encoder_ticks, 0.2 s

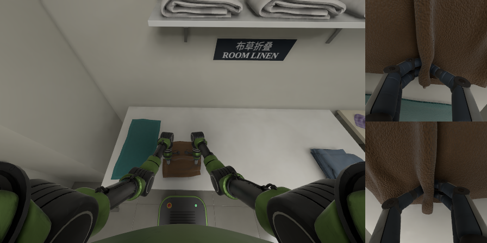R joints -16 16 53 11 -107 16, 439 -98 817, 0 0 -100, 100 -1 0, 5, tips 0 -10 141, 12 12 144, -12 12 144. L joints -16 15 54 10 -108 15, 437 103 817, 1 0 -100, -100 1 -1, 4, tips 0 11 142, 12 -10 144, -12 -10 144. Torso joints 807. Base. Head 0 55. Camera 104 0 1802, 57 0 -82, 0 -100 0
1866,2230,2651,2172,826,2231,5,0,-10,141,12,12,144,-12,12,144,1871,2221,2664,2163,823,2218,4,0,11,142,12,-10,144,-12,-10,144,807,0,0,2048,2048,2673

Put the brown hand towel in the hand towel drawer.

1860,2176,2761,2165,815,2243,0,0,11,130,12,-6,136,-12,-5,137,1865,2172,2768,2157,813,2230,0,0,-11,130,12,7,136,-12,7,136,807,0,0,2048,2047,2673
